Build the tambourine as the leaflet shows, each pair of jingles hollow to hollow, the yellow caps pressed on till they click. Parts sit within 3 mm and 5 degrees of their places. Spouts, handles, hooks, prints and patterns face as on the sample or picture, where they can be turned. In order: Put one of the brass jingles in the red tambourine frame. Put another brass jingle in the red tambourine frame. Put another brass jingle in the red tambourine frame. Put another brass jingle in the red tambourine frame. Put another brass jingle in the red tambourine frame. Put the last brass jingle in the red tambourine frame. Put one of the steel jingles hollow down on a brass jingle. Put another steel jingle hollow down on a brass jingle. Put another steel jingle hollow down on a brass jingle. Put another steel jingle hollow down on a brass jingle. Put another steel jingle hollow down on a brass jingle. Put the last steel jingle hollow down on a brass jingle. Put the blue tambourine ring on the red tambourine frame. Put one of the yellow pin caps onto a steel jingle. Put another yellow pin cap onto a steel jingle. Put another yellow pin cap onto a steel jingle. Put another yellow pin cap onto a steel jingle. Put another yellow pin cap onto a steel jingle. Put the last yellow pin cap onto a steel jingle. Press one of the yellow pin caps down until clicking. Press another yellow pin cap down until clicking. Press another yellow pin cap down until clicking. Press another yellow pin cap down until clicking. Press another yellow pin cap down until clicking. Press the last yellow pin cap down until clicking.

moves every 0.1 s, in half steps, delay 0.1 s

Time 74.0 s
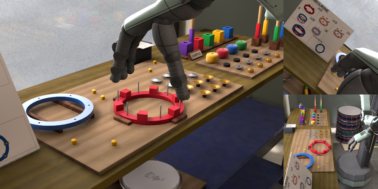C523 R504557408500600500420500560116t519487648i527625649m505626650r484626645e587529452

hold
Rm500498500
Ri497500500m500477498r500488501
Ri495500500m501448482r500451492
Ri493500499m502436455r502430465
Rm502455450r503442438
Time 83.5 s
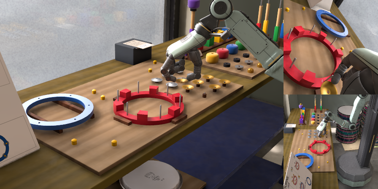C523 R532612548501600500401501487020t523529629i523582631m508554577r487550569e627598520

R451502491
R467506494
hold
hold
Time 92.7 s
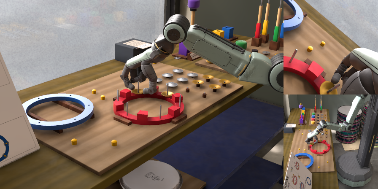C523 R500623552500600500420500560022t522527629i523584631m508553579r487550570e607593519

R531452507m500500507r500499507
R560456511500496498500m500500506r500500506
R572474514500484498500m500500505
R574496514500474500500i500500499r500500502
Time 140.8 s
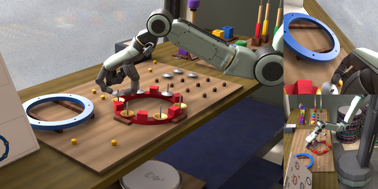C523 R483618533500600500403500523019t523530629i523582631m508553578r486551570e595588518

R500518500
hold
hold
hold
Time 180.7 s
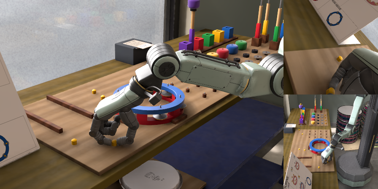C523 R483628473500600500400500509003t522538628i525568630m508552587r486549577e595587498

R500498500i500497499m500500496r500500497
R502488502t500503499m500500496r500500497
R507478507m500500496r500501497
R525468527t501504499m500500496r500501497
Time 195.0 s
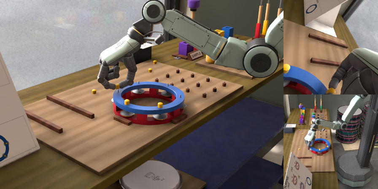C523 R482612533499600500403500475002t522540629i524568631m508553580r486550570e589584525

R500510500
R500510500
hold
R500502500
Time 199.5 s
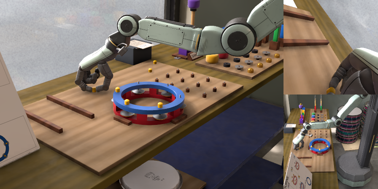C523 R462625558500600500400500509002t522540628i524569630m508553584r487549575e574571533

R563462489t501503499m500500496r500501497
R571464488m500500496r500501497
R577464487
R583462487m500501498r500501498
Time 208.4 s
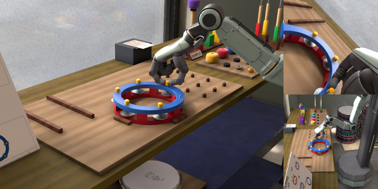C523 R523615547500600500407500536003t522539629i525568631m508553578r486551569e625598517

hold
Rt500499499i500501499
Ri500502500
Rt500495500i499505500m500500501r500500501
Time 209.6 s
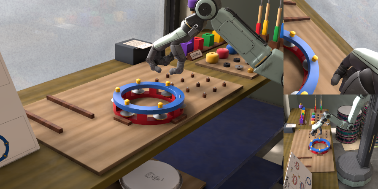C523 R522609559500600500411500546015t522533628i523580631m508553589r487548579e619597521

R498506536502536500500
R496508553500536500500
R495510565500536500500
R496510569502536500500
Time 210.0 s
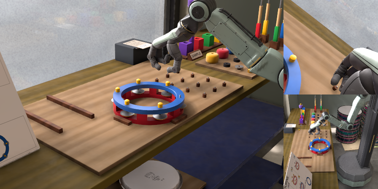C523 R521611569500600499428500569015t522533628i523580631m508553590r487549580e616596522

R495510567502536500500
R495508567502536500500
R494510569502536500500
R494512569500534500500
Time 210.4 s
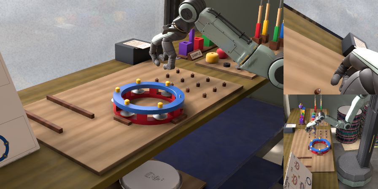C523 R520613584500600500449500586015t522533628i523580631m508553590r487549580e610594526

R496510569500534500500
R496510569502536500500
R496510569502536500500
R495510567502536500500
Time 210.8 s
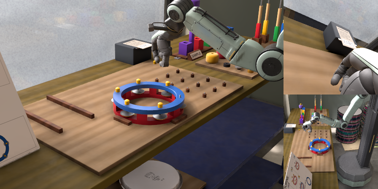C523 R519615600500600499475501597015t522533628i523580631m508553590r487549580e603590532

R496510569502536500500
R496510569502536500500
R493508567502534500500
R496508557502534500500
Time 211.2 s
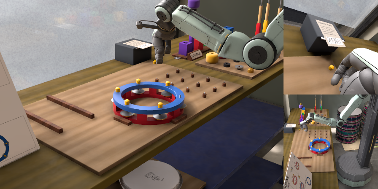C523 R518618615500600500502500600015t522533628i523580631m508553590r487549580e594583540

R497506545502536502500
R497504530502536502500
R499502524500534500500
R498506536500526500500
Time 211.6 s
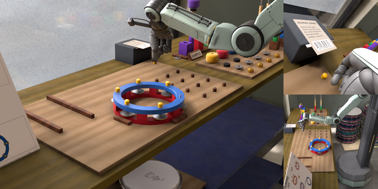C523 R518619624500600500529500596015t522533628i523580631m508553590r487549580e586575547

R496512553500516500500
R496520553500508500500
R496520541
R498512522
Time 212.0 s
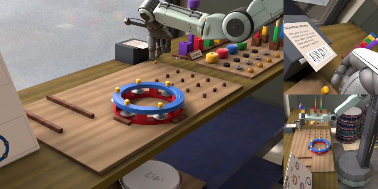C523 R517623634500600500540500592015t522533628i523580631m508553590r487549580e580566554

hold
hold
hold
R500514500t500501501i500498500
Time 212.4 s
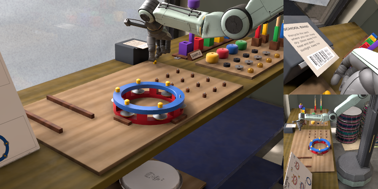C523 R517623636500600500539500592015t522533628i523580631m508553590r487549580e579564556

R502526500t500504501i500495500
R502522500t500504500
R500512500t500504500i501495500
R500504500i501495500
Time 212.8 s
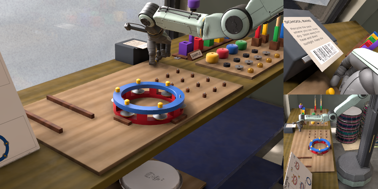C523 R517627636500600500539500592009t522536629i524575631m508553590r487549580e579565556

Rt500502500i500495500
Rt500502499i500495500
Rt500503499i500495500
Rt500499500i500500501
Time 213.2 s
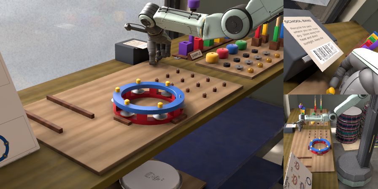C523 R517627636499600500539500592004t522539629i524569630m508553590r487549580e579565556

Rt500501499i500499499m500500499r500500499
Rt501503498i501498498m500499496r500500496
hold
R500490496t500504499i500497499m500500496r500500496
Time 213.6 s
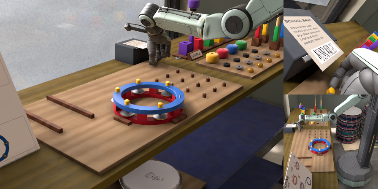C523 R517628636500600500539500592003t522539628i525569630m508552587r487549577e579565556

R501478488m500500496r500500497
R506474461m500500496r500500497
R511476434500498498500t501503499i501496499m500500496r500501497
R509482439500486498500m500500496r500501497
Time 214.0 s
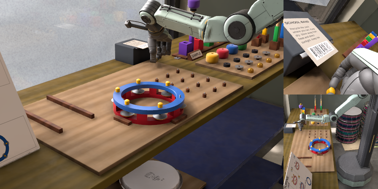C523 R518623630499600500539500592002t522540628i524569630m508552582r487549573e581568553

R505490453500472500500
R506492447500466500500m500501498r500501498
R510490428500466500500
R512486410500464500500
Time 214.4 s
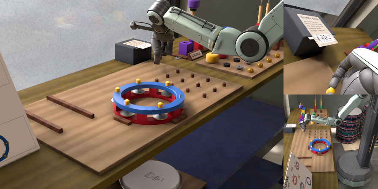C523 R519621617499600501519499598002t522540628i525568631m508553578r487550570e589579544

R515486396498462498500
R514486392498464498500
R514486392500464500500
R514486390498462500500
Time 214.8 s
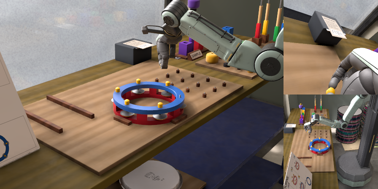C523 R522617595500600501491499600002t522540628i525568631m508553578r486550570e601589531

R514484390498462498500
R514484390498462498500
R514486390498464498500
R514486390498464498500
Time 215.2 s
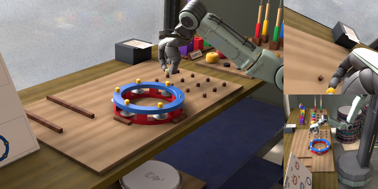C523 R525614570500600501463499593002t522540628i525568631m508553578r486550570e613595521

R514486390498462500500
R514486392498462500500
R512486392498462498500
R509488417498462498500
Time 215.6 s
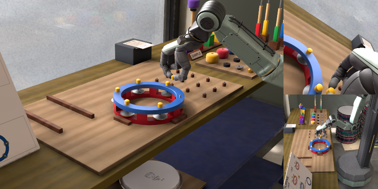C523 R528610546499600502439498579002t522540628i525568631m508553578r486550570e623598515

R506494445498462498500
R507498451496472500500
R507500439496482500500
R507512441
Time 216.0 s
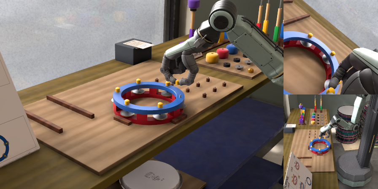C523 R530609532500600501422499562002t522540628i525568631m508553578r486550570e628599512

R505524453500498500500
R501520474
R501508492
hold
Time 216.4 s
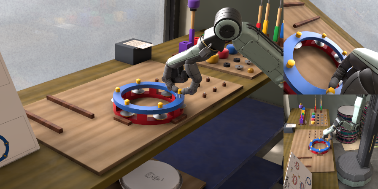C523 R531612524500600501420499560002t522540628i525568631m508553578r486550570e632599511

hold
R500504502
R500508502
R500510502
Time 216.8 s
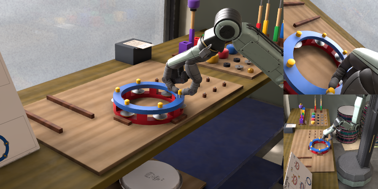C523 R531613524500600500420499560002t522540628i525568631m508553578r486550570e632599511

R500510502
hold
hold
hold
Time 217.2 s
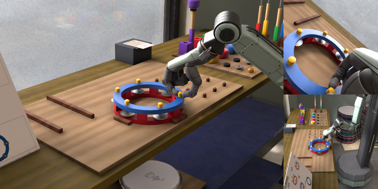C523 R531615524500600500420500560002t523540628i525568631m508553578r486550570e633599511

R498502500t500501500i500498499
Rt500501500i500499500
Rt500499500i500501500
hold
Rt500499500i500502500
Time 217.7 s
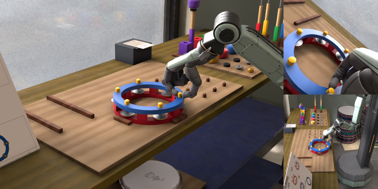C523 R531615524500600500420499560004t522538629i525568631m508553578r486550570e633599511

Ri500502500
Rt500495500i499505500m500500501r500500501
R500496500t500491500i498510500m500499505r500499505
R500480500t500491501i498510500m500500507r500499506
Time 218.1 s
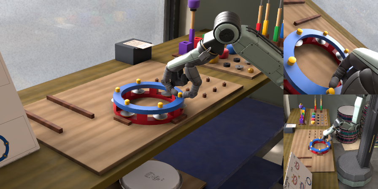C523 R531615524500600500420499560007t522536629i525571631m508553578r486550570e633599511

R502462500t500497500m500500507r500499506
R504452498505500506500t500502500m500500506r500499505
R508454495510500513500
R507472493510500515500m500500503r500500502
